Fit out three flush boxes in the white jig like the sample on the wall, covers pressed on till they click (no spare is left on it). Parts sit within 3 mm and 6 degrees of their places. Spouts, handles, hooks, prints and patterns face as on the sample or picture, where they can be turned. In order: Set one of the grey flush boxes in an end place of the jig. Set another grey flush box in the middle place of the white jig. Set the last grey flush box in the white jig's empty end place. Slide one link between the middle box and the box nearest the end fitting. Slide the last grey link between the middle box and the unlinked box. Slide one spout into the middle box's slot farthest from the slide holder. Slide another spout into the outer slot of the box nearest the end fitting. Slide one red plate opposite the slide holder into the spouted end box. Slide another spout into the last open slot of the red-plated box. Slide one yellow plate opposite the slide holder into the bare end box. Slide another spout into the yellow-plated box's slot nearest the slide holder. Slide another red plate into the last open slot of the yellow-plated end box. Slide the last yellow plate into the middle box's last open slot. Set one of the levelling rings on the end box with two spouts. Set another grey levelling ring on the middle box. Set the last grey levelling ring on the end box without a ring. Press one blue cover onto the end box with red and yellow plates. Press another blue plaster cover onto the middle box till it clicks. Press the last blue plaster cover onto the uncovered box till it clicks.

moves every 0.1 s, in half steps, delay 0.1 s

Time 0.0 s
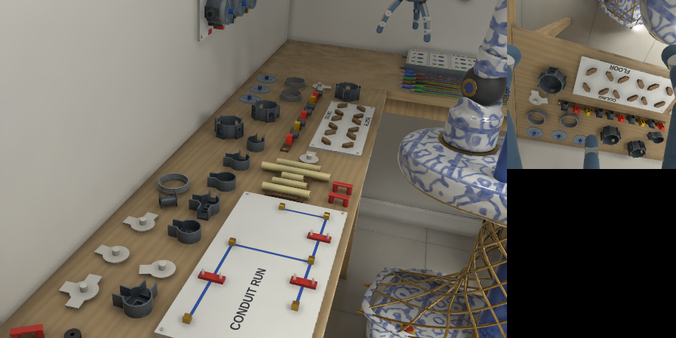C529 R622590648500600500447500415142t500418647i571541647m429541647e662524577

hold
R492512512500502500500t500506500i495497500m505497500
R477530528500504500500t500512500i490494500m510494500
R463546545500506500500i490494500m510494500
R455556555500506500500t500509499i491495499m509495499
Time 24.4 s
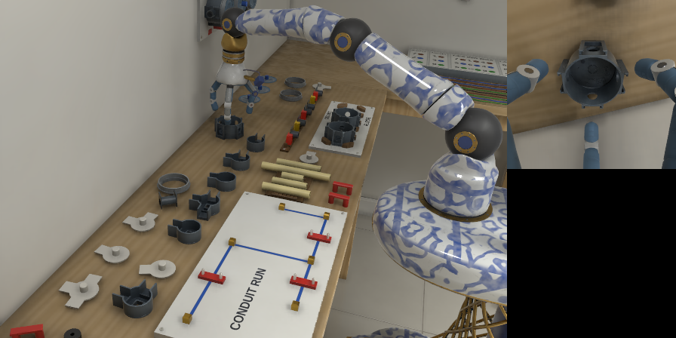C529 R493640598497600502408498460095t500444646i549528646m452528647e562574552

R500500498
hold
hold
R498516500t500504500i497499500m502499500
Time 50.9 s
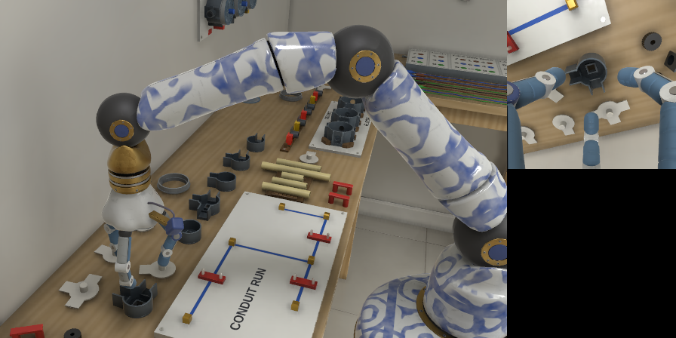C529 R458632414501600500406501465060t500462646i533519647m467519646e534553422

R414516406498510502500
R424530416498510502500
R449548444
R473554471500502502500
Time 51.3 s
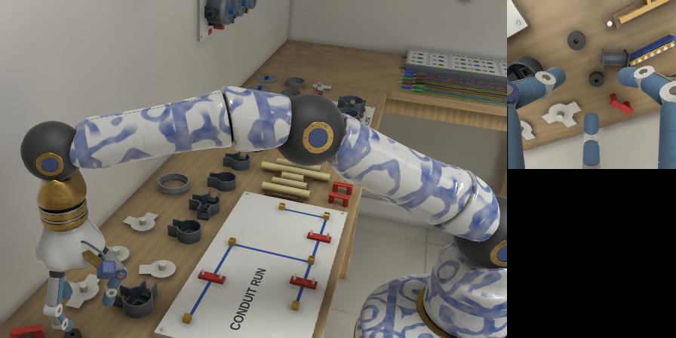C529 R441638394502600500404502472061t500462646i533519647m467519646e520576410

R488536492
hold
hold
hold
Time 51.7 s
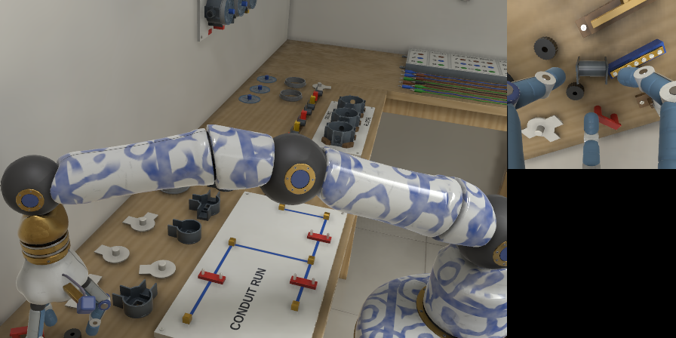C529 R440643393501600500404501472061t500462646i533519647m467519646e519579409

hold
R500520502500500502500t500503500i498498500m502499500
R501538504t500508500i493496500m507496500
R501532506t500512500i490494500m510494500
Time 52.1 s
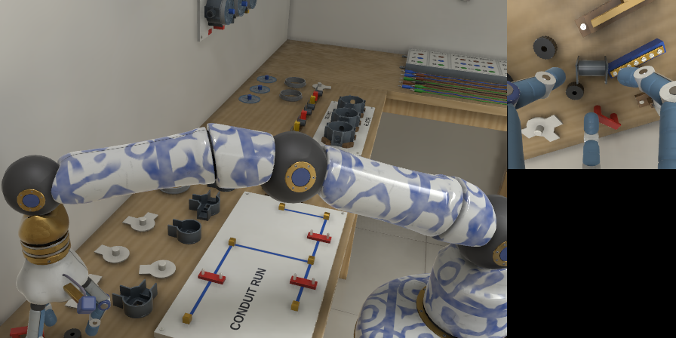C529 R440647393500600500404500472056t500465647i531518647m468518646e519579409

Rt500511500i490494500m510494500
Rt500502499i497498499m503498499
R500498500t500505498i493495497m507496497
Rt500509496i488492494m510494495
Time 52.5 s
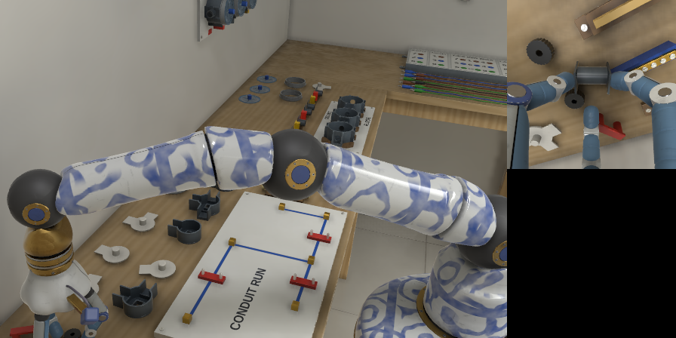C529 R440648394500600500404500472040t500472646i525515647m476513646e519579410

Rt500511496i488492494m511494495
Rt500511496i489491495m508495497
Ri491489496
Rt500510497i492487496m502499500
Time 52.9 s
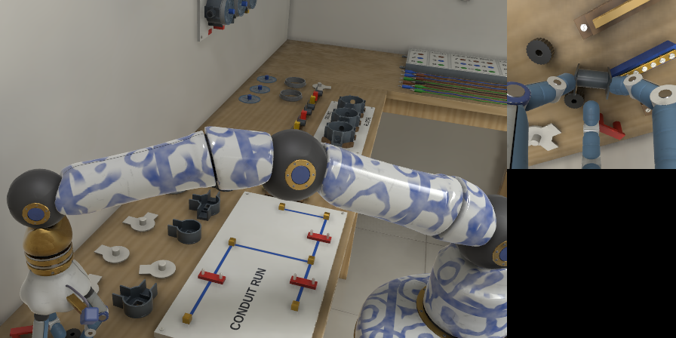C529 R440648394500600500404500472028t500474645i520517645m488507641e519579410

hold
R500494500
R500470500
R500442500i492486495
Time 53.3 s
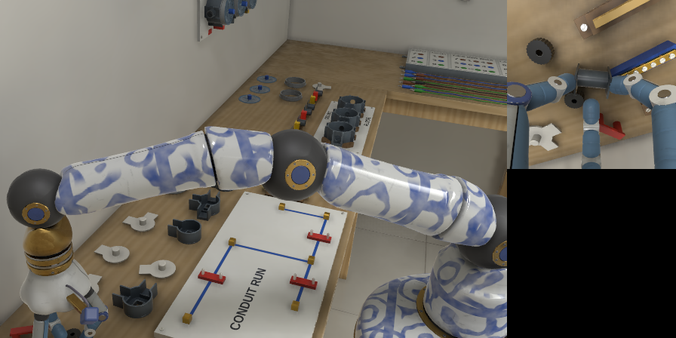C529 R440647394500600500404500472028t500474646i521516646m488507641e519578410

R500418500
R504408499
R525418491
R549438483i493486495
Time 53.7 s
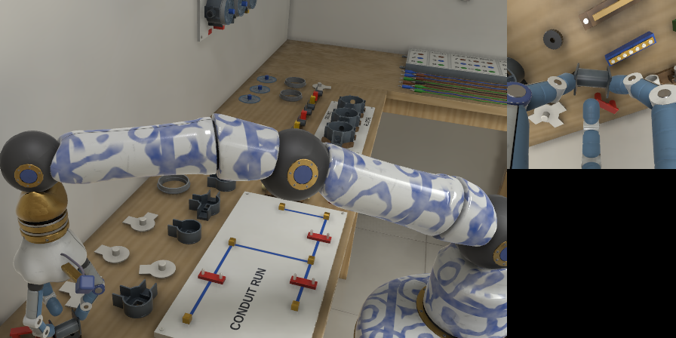C529 R440631393500600500404500472028t500474646i521515646m488507641e521575408

R562462482
R554484484
R530498489
hold
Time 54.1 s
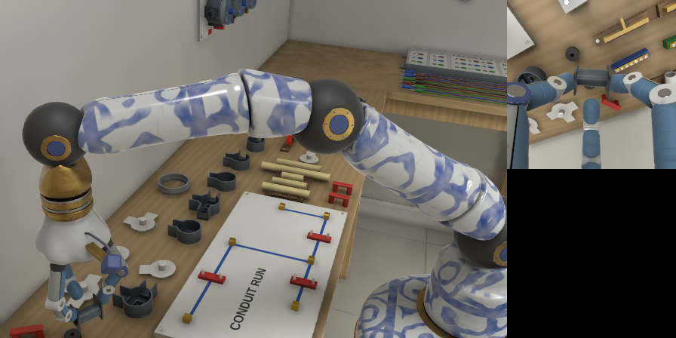C529 R451624390500600500404500472028t500474646i522515646m488507641e531558410

R502500500
hold
hold
B500497500
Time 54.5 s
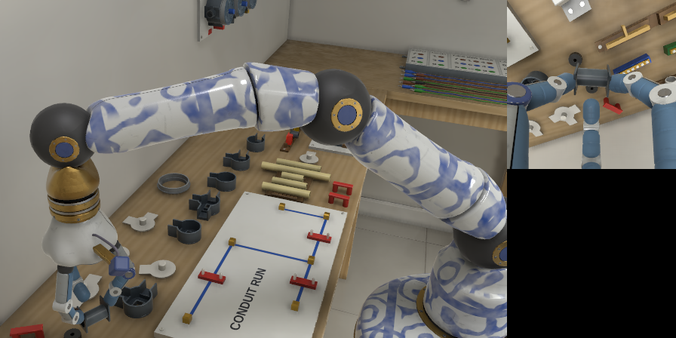C529 R452624390500600500404500472028t500474646i522515646m488507641e531558410

Ri493486495 B500492500
B500487500
B500481500
B500476500
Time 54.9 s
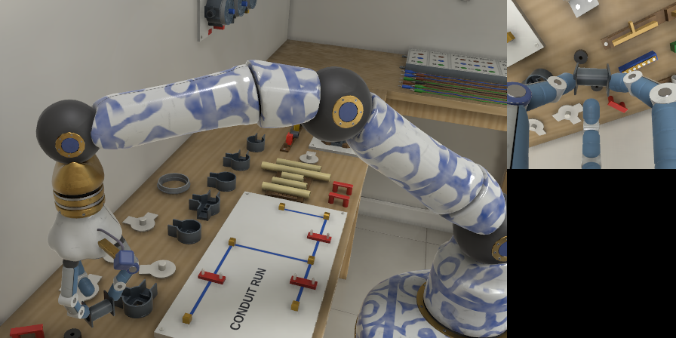C529 R454624395500600500404500472029t500474646i523514646m488507641e532558415

B499470500
B499465500
B500461501
B500457501
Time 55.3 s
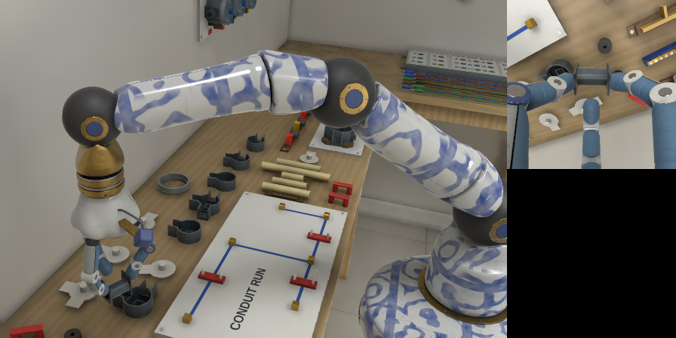C529 R458624410500600500404500472029t500474646i524514646m488507641e536558428

B500451500
B499447500
B499443500
B499442501
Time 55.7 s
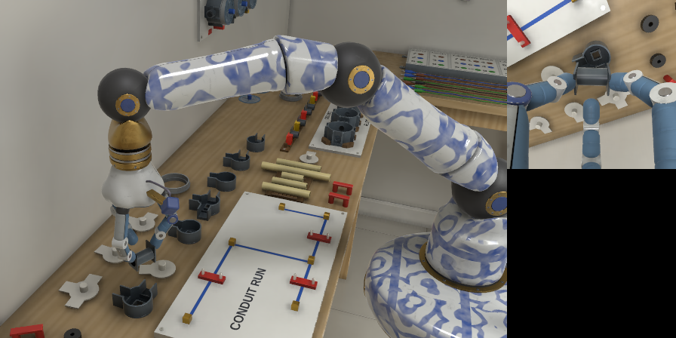C529 R464624429500600500404500472029t500474646i524514646m488507641e543558449

B500439501
B500436501
B499433500
B499431500
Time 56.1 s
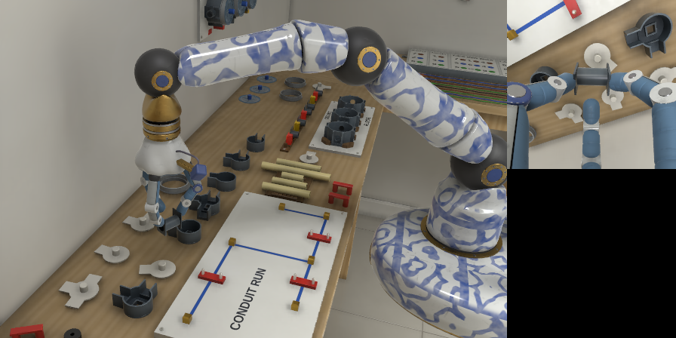C529 R472624453500600500404500472029t500474646i524514646m488507641e551558474

B499430500
B499430501
B499429501
B499429501
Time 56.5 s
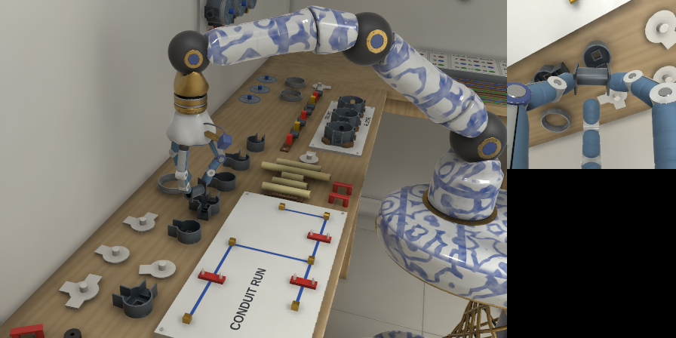C529 R481624481500600500404500472029t500474646i524514646m488507641e560558503

B499430500
B499431500
B500432500
B500434500
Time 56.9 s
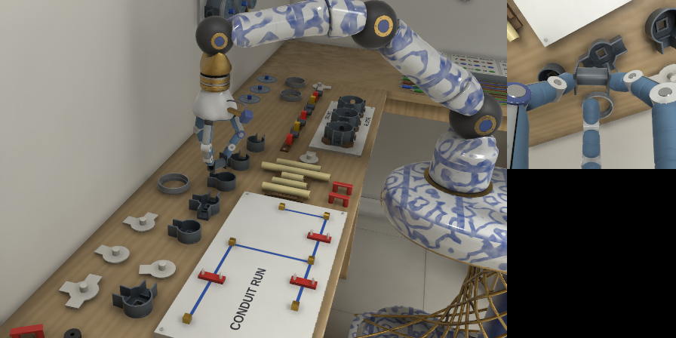C529 R490624509500600500404500472029t500474646i524514646m488507641e568558530

B499437501
B499441501
B499442501
B500445500
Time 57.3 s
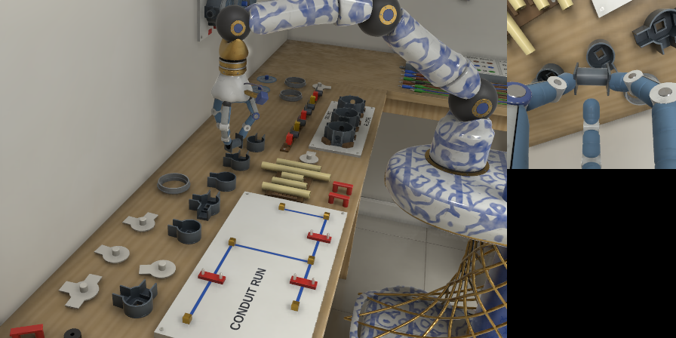C529 R498624533500600500404500471029t500474646i524514646m488507641e576558554

B500449500
B500454500
B499459500
B499464500
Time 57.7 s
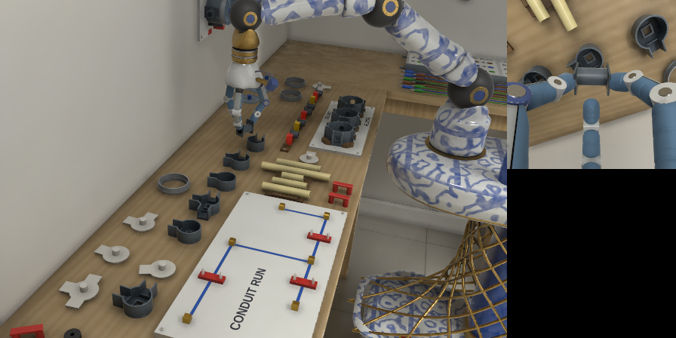C529 R503624552500600500404500471029t500474646i524514646m488507641e582558574

B499469500
B500474500
B500479500
B500484501
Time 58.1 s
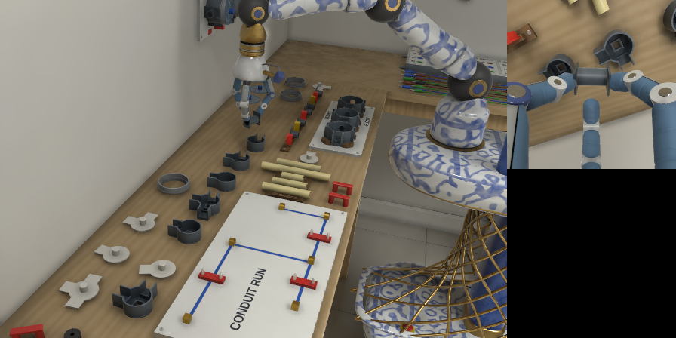C529 R507624563500600500404500471029t500474646i524514646m488507641e585558584

B500490500
hold
hold
hold
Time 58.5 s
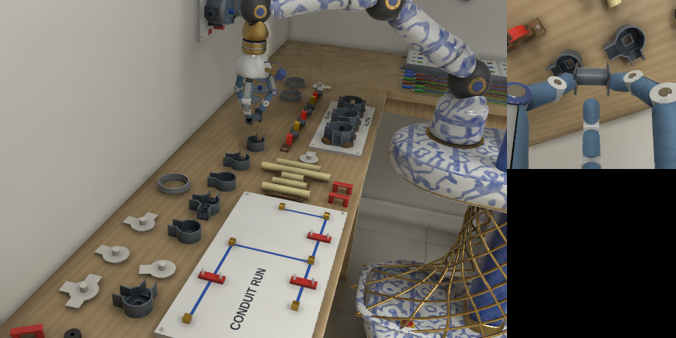C529 R507624565500600500404500471029t500474646i524514646m488507641e586558587

hold
hold
hold
R525500521500496500500
R551500544500490500500
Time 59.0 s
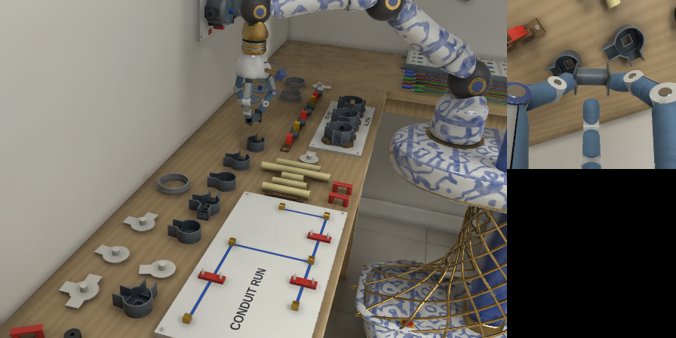C529 R509625567500600500404500470029t500474646i524514646m488507641e588556588

R573496564500486500500
R586498573500484498500
R594498582500482498500
R594498582501482496500
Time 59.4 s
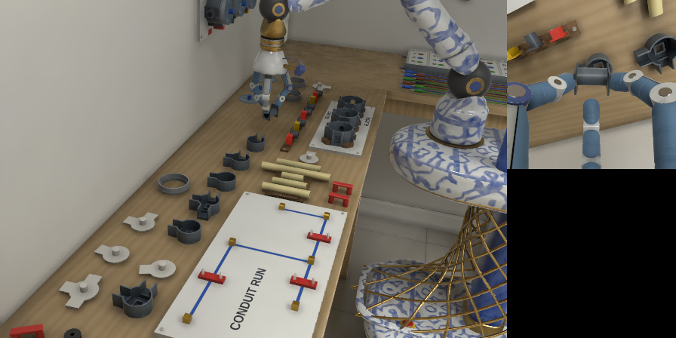C529 R523624580500600500408500461029t500474646i524514646m488507641e603540597

R594500582501482496500t499511496i492487496
R593500580501482496500
R594498582502482498500
R594498582502482498500
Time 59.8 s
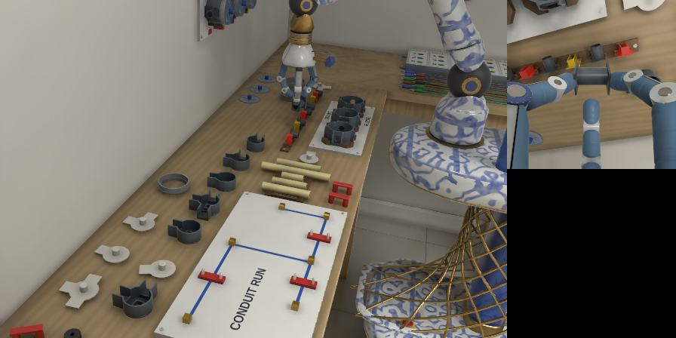C529 R543625597501600501414501449029t500474646i525514647m488507641e620531602

R594500582499482496500
R594500584499482496500
R594500582501482496500i489488495
R593502580501482496500
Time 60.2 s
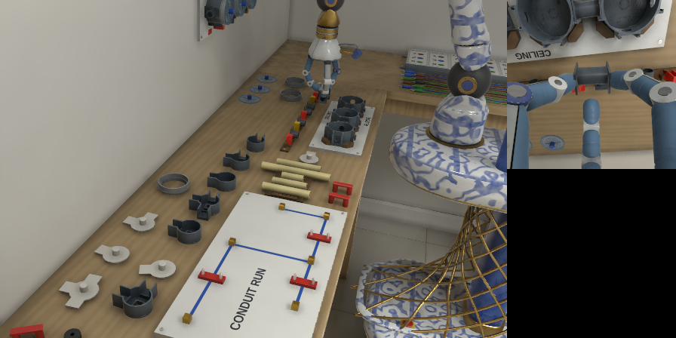C529 R565625617501600501422502437029t500474646i525513647m488507641e635526601

R586514575501484496500
R574530566502486498500
R549544545502490498500
R526548525500494498500
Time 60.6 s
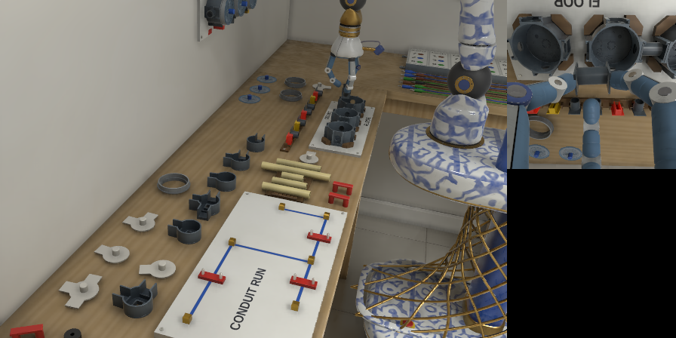C529 R579629629502600502428503430029t500474646i525514647m488507641e641525601

R510532510
hold
Ri488488494
hold
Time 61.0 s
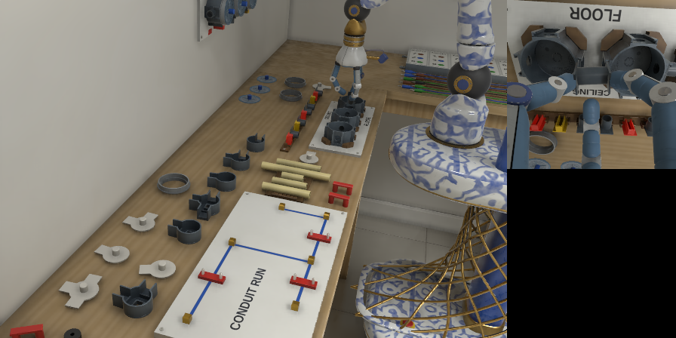C529 R581635631503600501429503429029t500474646i525514647m488507641e639525603

hold
hold
R498500500500506502500
R498502502498512502500
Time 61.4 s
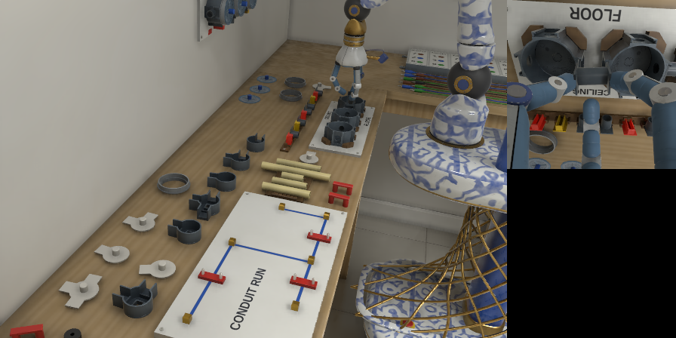C529 R581635631503600501429503429029t500474646i525514647m488507641e639525603

R498502502497514503500
R499502504497512503500
R498502502
hold
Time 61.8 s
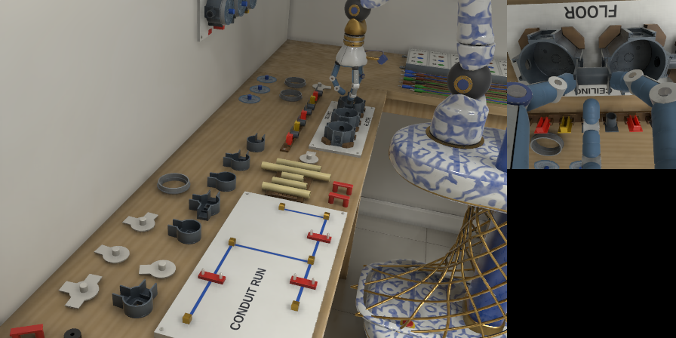C529 R580635632501600499423500436029t500474646i525514647m488507641e639525603

hold
hold
R502502500
R502504500500500502500
R502510500
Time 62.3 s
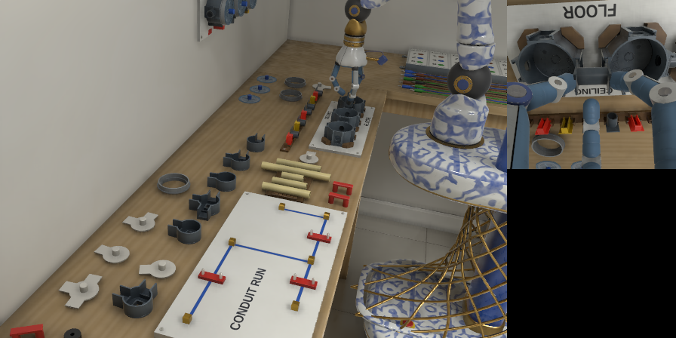C529 R581636632500600499423500436029t500474646i525514647m488507641e639525603

R502514500
R500516500
R500518498
R500516498
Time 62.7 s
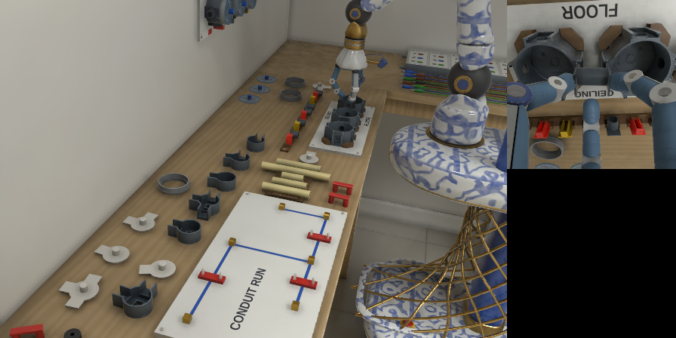C529 R581638632500600499423500436028t500474646i523514646m488507641e638525604

Ri490489496
hold
hold
Rt500506498i495495498
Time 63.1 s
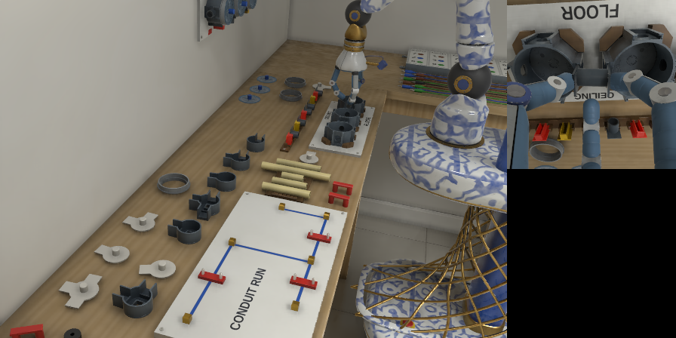C529 R581639632500600499423500436029t500473646i524513646m488507641e638526604

R500508498t500499500i499500500
Ri501500500m499501500
Rt500498500i501500500m498501500
Rt500499500i502500500m497502500
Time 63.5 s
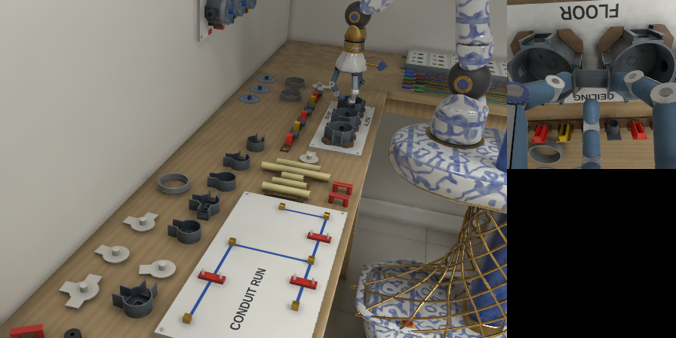C529 R581640632500600499423500436032t500471646i525515646m487507641e637526604

R500496500t500498500i503501500
R500482500t500495500i505502500m490506503
R500468500t500495500m488507504
R500474500t500498500i502501500m488507504
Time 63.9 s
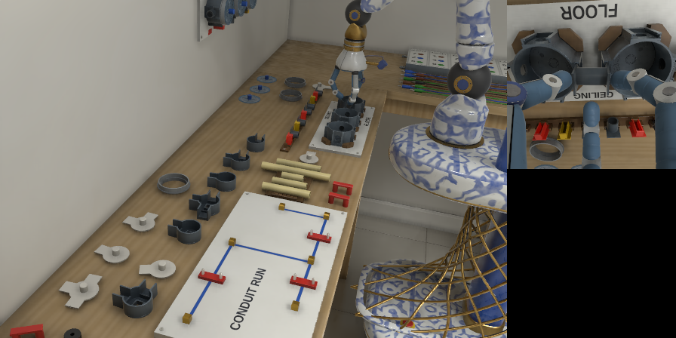C529 R581636632500600500423500436046t500466646i529516646m478513644e639525603

hold
Rm495503501
Rm497502501
Rt500502500i499499501m501499501
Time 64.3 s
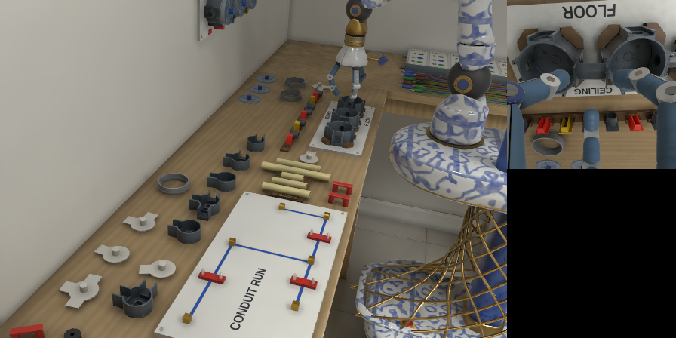C529 R581635632500600499423500436050t500467646i529516646m472516646e640525603

R502498500500498500500t500508500i494497501m507496501
R502498500500496500500t500512500i490495500m510494500
R502498500500494500500t500511500i489494500m509495500
R502498502500494500500t500504499i493496498m506497498
Rt500501500i499499500m501499500
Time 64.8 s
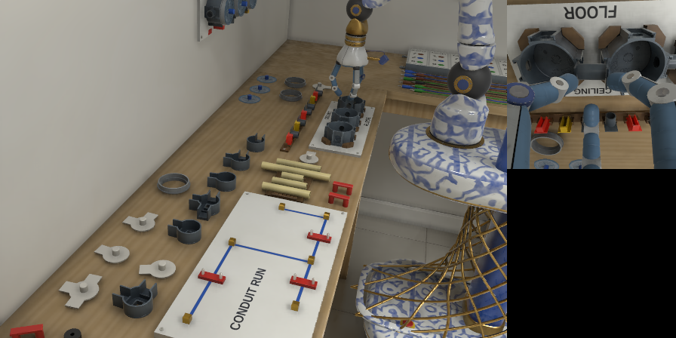C529 R581635632500600499425500434029t500478646i520512647m481511647e640525602

Rt500501499i498499499m502499499
Rt500508498i491495497m509495497
Rt500501501i499500501m501500501
Rt500502500i497498499m503498499
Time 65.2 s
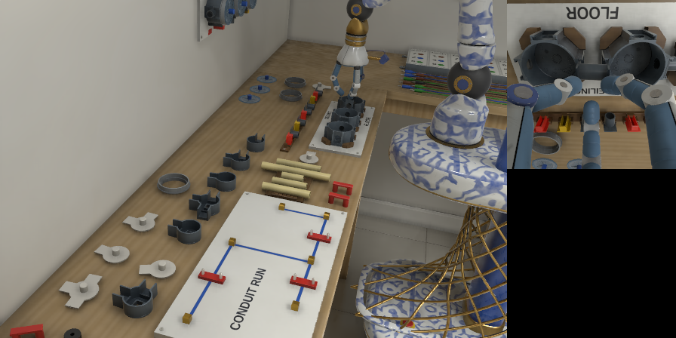C529 R581635632500600500426500433017t500483645i514508645m486508645e640525602

R500502500t500497502i503502502m496502502
R500514498i502501501
R500526498
R500534498
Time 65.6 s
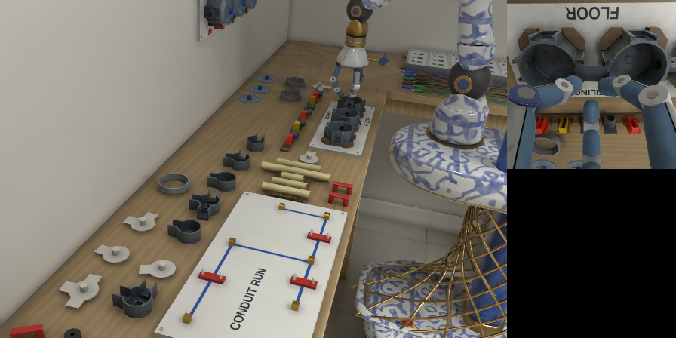C529 R581637632500600500426500433019t500481646i513507644m483510646e639525603

R500542498t500499500i505504503
R498546498i506504503
R498546498t500496502i507504503
R498532498i507504503
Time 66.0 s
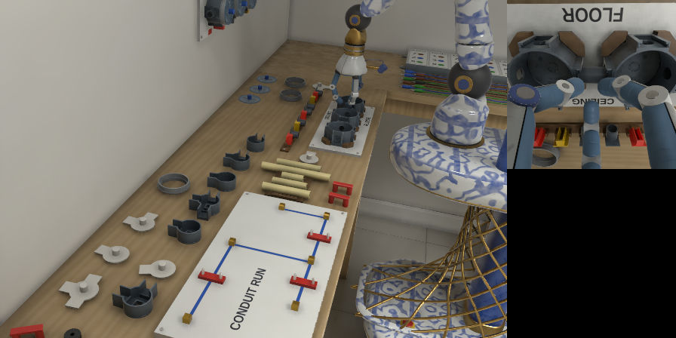C529 R581643632500600500426500433018t500484644i514508645m483510647e635526606

Rt500494504i508505503
Rt500492505
Rt500491506i509505504
R497520497t500485506i513508504m497502500
R497508497t500481506i516510504m495503500
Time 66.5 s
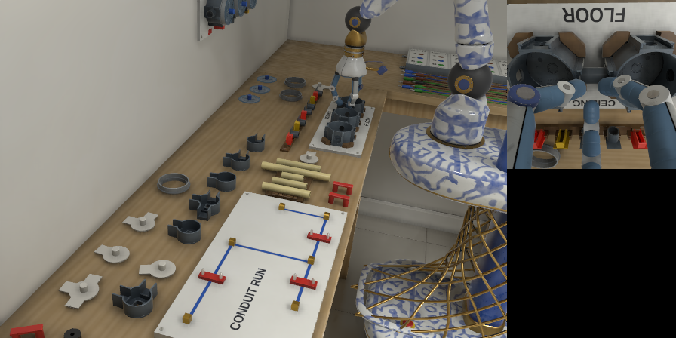C529 R581643632501600501426501433019t500485644i515508645m482510647e635526606

R497496497t500479506i517511503m495503500
R500486498t500479505i517512503
R502482500498500500500t500485503i515511503
R500484500t500504499i503502501
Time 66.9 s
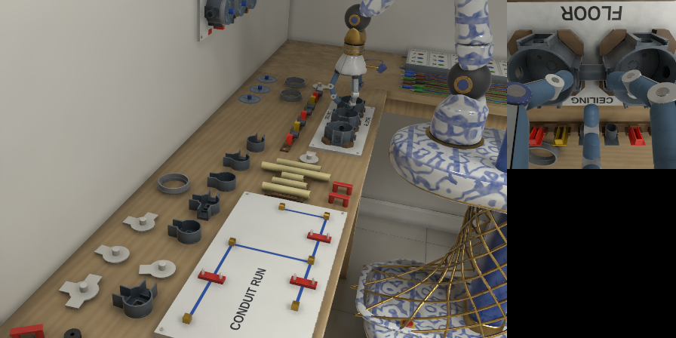C529 R581641632500600500426500433047t500464649i530517648m478513647e637526604

Rt500510498i493496499
Rt500511497i490494498
hold
R496498501t500505499m503499500
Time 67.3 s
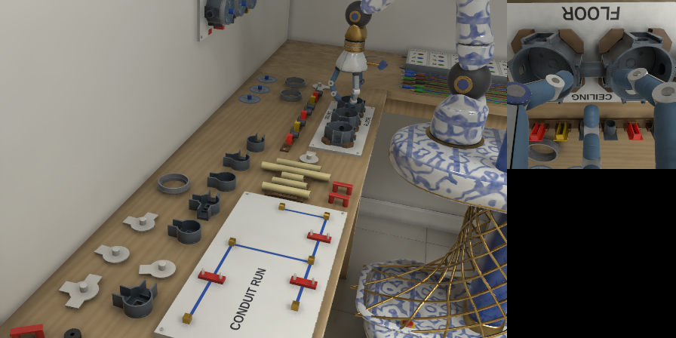C529 R581639632500600499426500433038t500473647i524514647m477513647e638526604

R476484501t500501500m501499500
R451472503t500505499i494496498m506496498
R425476502t500502500i498499500m502499500
R407488504t500503499i497498499m504498499
